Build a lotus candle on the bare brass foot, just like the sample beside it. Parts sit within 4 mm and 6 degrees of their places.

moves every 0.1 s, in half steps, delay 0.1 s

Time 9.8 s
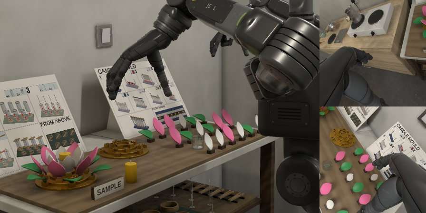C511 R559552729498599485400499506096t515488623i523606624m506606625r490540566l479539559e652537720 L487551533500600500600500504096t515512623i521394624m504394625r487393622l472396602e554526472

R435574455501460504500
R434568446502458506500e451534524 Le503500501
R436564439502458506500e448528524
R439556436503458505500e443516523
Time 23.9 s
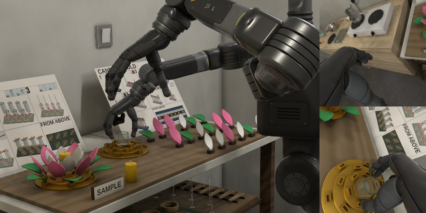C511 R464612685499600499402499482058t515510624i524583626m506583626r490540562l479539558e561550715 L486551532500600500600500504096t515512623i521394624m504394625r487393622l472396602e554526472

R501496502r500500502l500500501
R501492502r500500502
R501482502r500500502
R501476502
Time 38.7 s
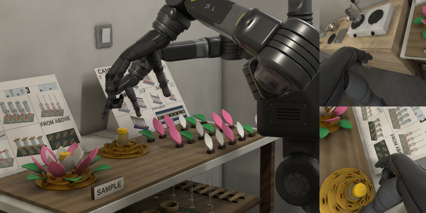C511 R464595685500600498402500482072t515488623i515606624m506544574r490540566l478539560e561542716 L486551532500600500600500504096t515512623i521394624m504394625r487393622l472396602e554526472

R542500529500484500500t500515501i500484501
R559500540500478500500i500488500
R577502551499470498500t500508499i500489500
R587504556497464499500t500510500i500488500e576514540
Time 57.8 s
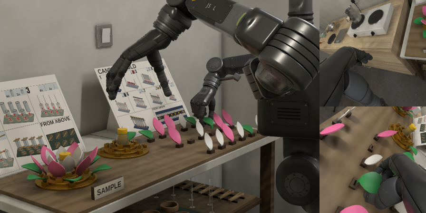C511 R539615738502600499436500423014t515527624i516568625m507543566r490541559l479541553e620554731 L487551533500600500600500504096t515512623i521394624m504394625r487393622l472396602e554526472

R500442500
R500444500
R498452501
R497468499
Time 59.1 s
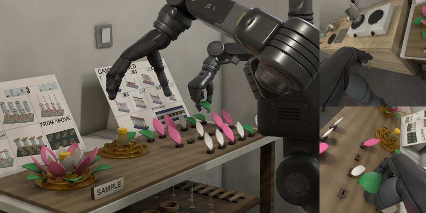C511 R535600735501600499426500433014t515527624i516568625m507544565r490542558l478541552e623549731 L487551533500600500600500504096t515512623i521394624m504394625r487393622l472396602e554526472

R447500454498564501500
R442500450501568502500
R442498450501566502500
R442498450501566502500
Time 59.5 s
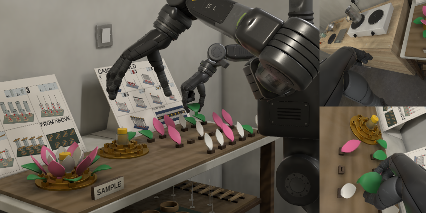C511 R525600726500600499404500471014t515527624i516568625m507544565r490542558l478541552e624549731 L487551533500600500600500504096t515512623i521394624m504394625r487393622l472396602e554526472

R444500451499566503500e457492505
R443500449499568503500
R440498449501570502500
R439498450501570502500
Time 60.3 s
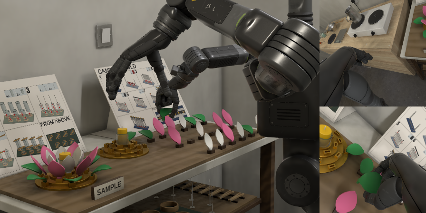C511 R501600705497600501422498562014t515527624i516568625m507544565r490542558l478541552e594549730 L486551533500600500600500504096t515512623i521394624m504394625r487393622l472396602e554527472

R445506453503568501500
R453516460502558499500e393508443
R463526467502546499500
R478536481500530500500
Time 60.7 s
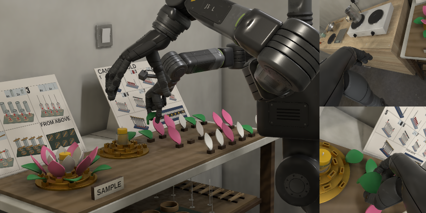C511 R490602696498600503456496590014t515527624i516568625m507544565r490542558l478541552e568551720 L486551532500600500600500504096t515512623i521394624m504394625r487393622l472396602e554527472

R490548492500516500500
R497548499
R500544500
R500534500500500500500
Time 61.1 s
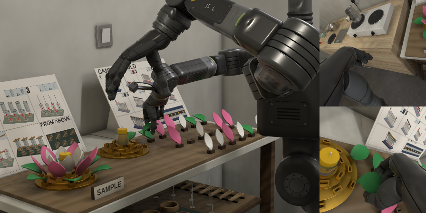C511 R488611694499600504466496594014t515527624i516568625m507544565r490542558l478541552e561556715 L486551533500600500600500504096t515512623i521394624m504394625r487393622l472396602e554526472

R500528500
R501516502
hold
hold
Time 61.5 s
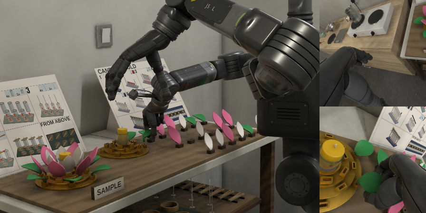C511 R488616693499600504466496594014t515527624i516568625m507544565r490542558l478541552e561559714 L486551532500600500600500504096t515512623i521394624m504394625r487393622l472396602e554526472

hold
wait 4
R502500503
hold
hold
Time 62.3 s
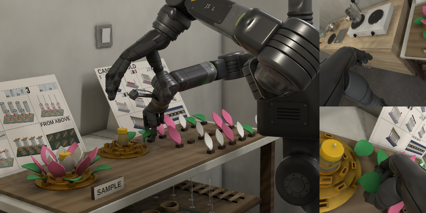C511 R488616694499600504466496594014t515527624i516568625m507544565r490542558l478541552e561559714 L486551532500600500600500504096t515512623i521394624m504394625r487393622l472396602e554526472

hold
R502504503
R502510503502500499500
R502510503
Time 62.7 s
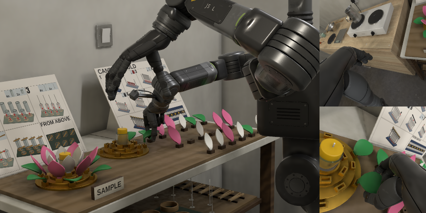C511 R488616694499600504466496594014t515527624i516568625m507544565r490542558l478541552e562559714 L486551532500600500600500504096t515512623i521394624m504394625r487393622l472396602e554526472

R501508502e497496499
hold
R498502501
R498502501
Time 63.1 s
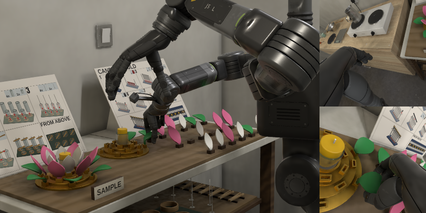C511 R488618694499600504466496594014t515527624i516568625m507544565r490542558l478541552e561559714 L486551532500600500600500504096t515512623i521394624m504394625r487393622l472396602e554527472

R498504501
R499504503
R499504503
R501502502
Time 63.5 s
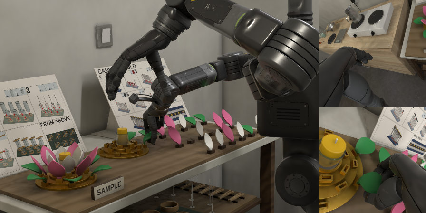C511 R488619694499600504466496594014t515527624i516568625m507544565r490542558l478541552e561560714 L486551532500600500600500504096t515512623i521394624m504394625r487393622l472396602e554527472

hold
R501500502
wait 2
R501502502501500502500
R501504502499500503500
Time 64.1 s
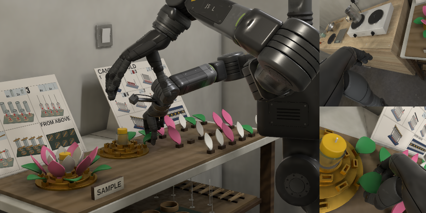C511 R488619694499600504466496594014t515527624i516568625m507544565r490542558l478541552e561560714 L486551532500600500600500504096t515512623i521394624m504394625r487393622l472396602e554527472

R501508502499500503500
R501508502499502503500t500504500i500496500
R501506502499500503500t500501500i500499500
Rt500499500i500501500
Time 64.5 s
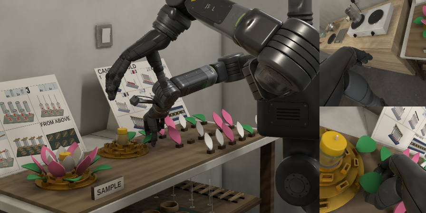C511 R488621694498600505466495594015t515527624i516569625m507544565r490542558l478541552e561561714 L486551532500600500600500504096t515512623i521394624m504394625r487393622l472396602e554527472

hold
Rt500499500i500501500
Rt500498500i500502500
Rt500493500i500506500m500500501r500500501l500499501
Rt500488500i500511500m500499505r500499504l500498504
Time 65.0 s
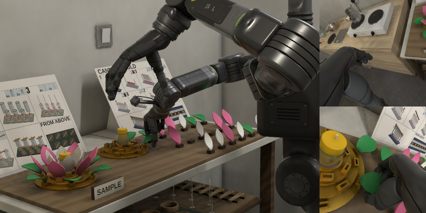C511 R488621694497600504466495594018t515524624i515571625m507544565r490542558l478541552e562561714 L486551532500600500600500504096t515512623i521394624m504394625r487393622l472396602e554527472

Ri500508500m500499507r500499504l500499503
Rr500500504
Ri500501500m500500504r499500503l500500502
hold
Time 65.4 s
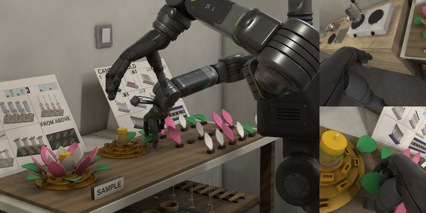C511 R488621694497600504466495594034t515513624i515581625m507543571r490541562l478540555e562561714 L486551532500600500600500504096t515512623i521394624m504394625r487393622l472396602e554527472

Rr500500502
Rm500500501r500500502l500500502
R501498502
R501496502r500499501
R501490502l501500501
R500482500
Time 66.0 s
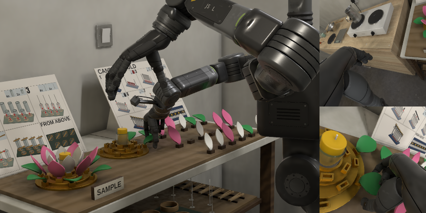C511 R488621694497600504466495594035t515512624i515581625m507543574r490541566l478540559e562561714 L486551532500600500600500504096t515512623i521394624m504394625r487393622l472396602e554527472

R500474500l501499501
R503464501
R503456501t500503500i500497500
R504446502t500505500i500495500
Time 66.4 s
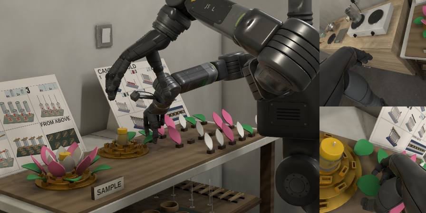C511 R488616694497600504466495594035t515512624i515581625m507543574r490540566l479539560e562559715 L486551532500600500600500504096t515512623i521394624m504394625r487393622l472396602e554527472

R508442504500496500500t500505500i500495500e511468512
R524446513500484500500t500504500i500495500e534464528
R540454523499470498500t500500501i500499500
R563472535499456498500t500504500i500496500m500500499r500501498l500500499
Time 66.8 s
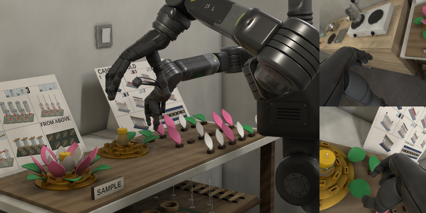C511 R490605694496600504461494592027t515517624i515575625m507543574r490540566l479539560e565553718 L486551532500600500600500504096t515512623i521394624m504394625r487393622l472396602e554526472

R577484541497444499500t500501500i500499500m499500500r500501500l500501500
R592494548497434499500t500503500i500498500
R598496551497428499500t500501500i500501500m500500501r500500501l500500501
R600500550496426498500
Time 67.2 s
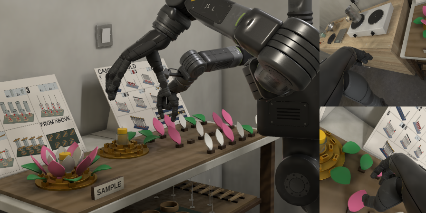C511 R505601702496600502430496571024t515520624i515573625m506543574r490541566l479540560e590550729 L486551533500600500600500504096t515512623i521394624m504394625r487393622l472396602e554526472

R597500550498428497500
R592500548499430498500t500499500
R582500545497436499500
R579500545497440499500
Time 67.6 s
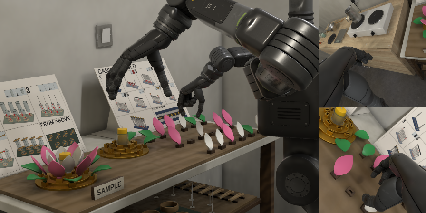C511 R526601712497600500404498528023t515520624i515574625m506543574r490540566l479539560e625548731 L487551533500600500600500504096t515512623i521394624m504394625r487393622l472396602e554526472

R577500544498440497500
R576500543498440497500
R579500545499438498500
R583500547499434498500
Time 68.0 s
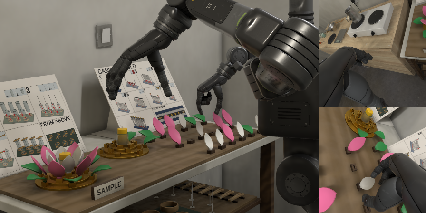C511 R542601720499600498401499486024t515520624i515574625m506543574r490540566l479539560e643547726 L487551533500600500600500504096t515512623i521394624m504394625r487393622l472396602e554526472

R589502548499430498500
R588504546499430498500
R576514540499440496500
R562524533499452496500
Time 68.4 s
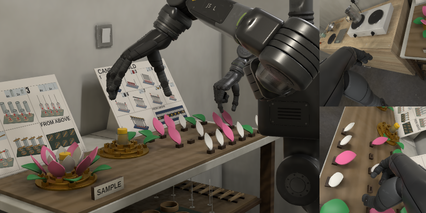C511 R560601730500600498418498442024t515520624i515574625m506543574r490540566l479539560e650546722 L487551533500600500600500504096t515512623i521394624m504394625r487393622l472396602e554526472

R541536520499466496500
R522544511501480497500
R508542504
R501534502
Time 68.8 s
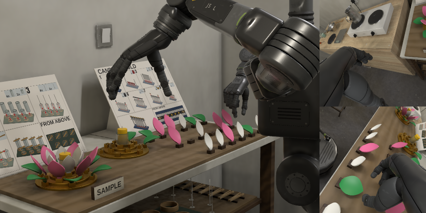C511 R570608734502600498436499424024t515520624i515574625m506543574r490540566l479539560e649546723 L487551533500600500600500504096t515512623i521394624m504394625r487393622l472396602e554526472

R500520500
R498506501500498500500
hold
hold
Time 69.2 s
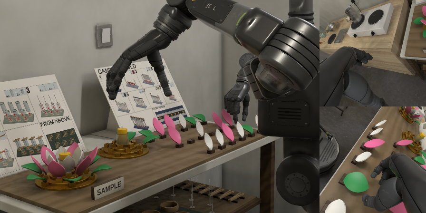C511 R571612735502600498436500423024t515520624i515574625m506543574r490540566l479539560e648546723 L487551533500600500600500504096t515512623i521394624m504394625r487393622l472396602e554526472

hold
hold
R496498498
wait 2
R496500501
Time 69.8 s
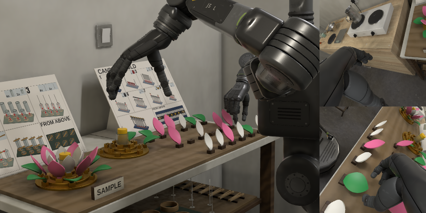C511 R570612734502600498437500423024t515520624i515574625m506543574r490540566l479539560e648546723 L487551533500600500600500504096t515512623i521394624m504394625r487393622l472396602e554526472

hold
hold
R500502500
R500506500
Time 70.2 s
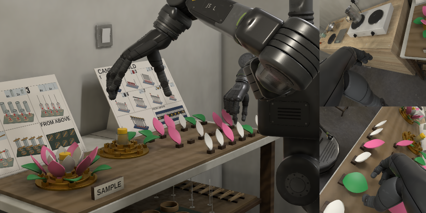C511 R570612734502600498437500423024t515520624i515574625m506543574r490540566l479539560e648546724 L487551533500600500600500504096t515512623i521394624m504394625r487393622l472396602e554526472

R499514498500502500500
R499520498
R499526498
R499528498503500501500
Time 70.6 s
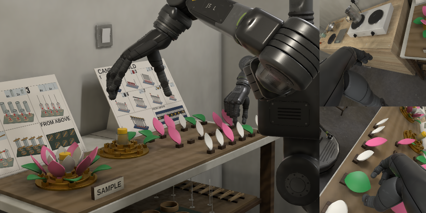C511 R570616734502600498436500423024t515520624i515574625m506543574r490540566l479539560e647547724 L487551533500600500600500504096t515512623i521394624m504394625r487393622l472396602e554526472

R502526496
R507522493
R512516489
R515510487
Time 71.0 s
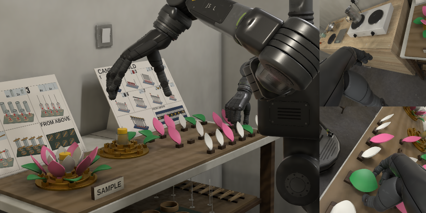C511 R572621733502600499436500423024t515520624i515574625m506543574r490540566l479539560e647547724 L487551533500600500600500504096t515512623i521394624m504394625r487393622l472396602e554526472

R515506487
R511502488
R507500493
hold
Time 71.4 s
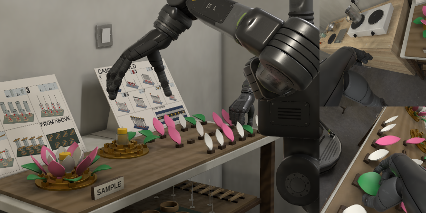C511 R575622731502600499436500423024t515520624i515574625m506543574r490540566l479539560e650546722 L487551533500600500600500504096t515512623i521394624m504394625r487393622l472396602e554526472

hold
Rt500502500i500498500
Rt500505500i500496500
hold
Rt500504500i500496500
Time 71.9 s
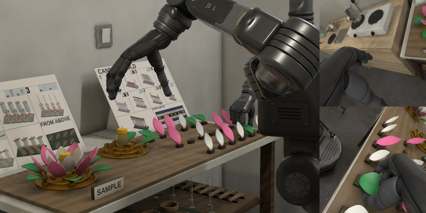C511 R575622730502600499436500423020t515523624i515571625m506543574r490540566l479539560e651546722 L487551533500600500600500504096t515512623i521394624m504394625r487393622l472396602e554526472

Rt500503500i500496500
Rt500499500i500501500
Rt500504499i500497499m500500499r500500499l500500499
Rt500506499i500494499m500500497r500500497l501500497
hold
R497496499t500505499m500500497r500500497l501500497
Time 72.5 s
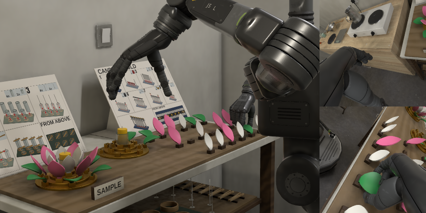C511 R575622730502600499436500423015t515526624i515569625m506543573r490540565l479539559e651546722 L487551533500600500600500504096t515512623i521394624m504394625r487393622l472396602e554526472

R497492499t501506499i501495499m500500497r500500497l500500497
R498486501m500500497r500500497e505506497 Le502502499
R498478501t500505499m500500497r500500497l500501498
R498466501
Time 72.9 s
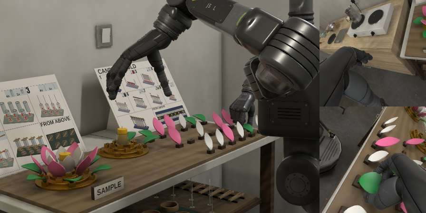C511 R575621730502600499436500423014t515526624i516568625m507543569r490540561l479539555e651546722 L487551533500600500600500504096t515512623i521394624m504394625r487393622l472396602e554526472

R498456501499500498500m500500497r500501498l500501498
R497442499
R497436499
R497438499m500501499r500501499l500501499
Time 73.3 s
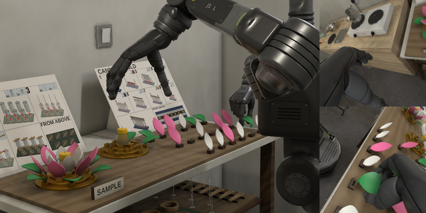C511 R575612731502600499436500423014t515526624i516568625m507543566r490541559l478541553e653546720 L487551533500600500600500504096t515512623i521394624m504394625r487393622l472396602e554527472

R498452501
R498472501
hold
hold
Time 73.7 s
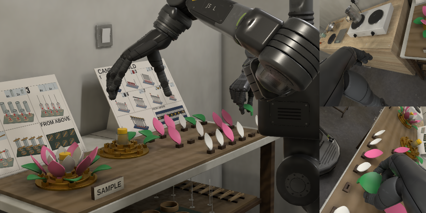C511 R575602731502600499436500423015t515526624i516568625m507544565r490542558l478541552e655546720 L487551533500600500600500504096t515512623i521394624m504394625r487393622l472396602e554527472

hold
R493496497500504500500
R488490494500510500500
R475488485500522500500
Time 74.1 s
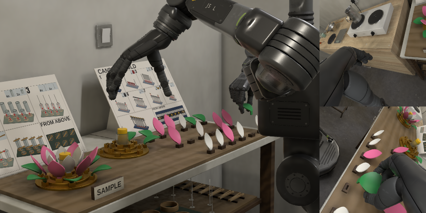C511 R574602730502600499435500424015t515526624i516568625m507544565r490542558l478541552e655546720 L487551533500600500600500504096t515512623i521394624m504394625r487393622l472396602e554527472

R463488475500534500500
R446492464501550502500
R436494457501562502500
R429498454500568500500
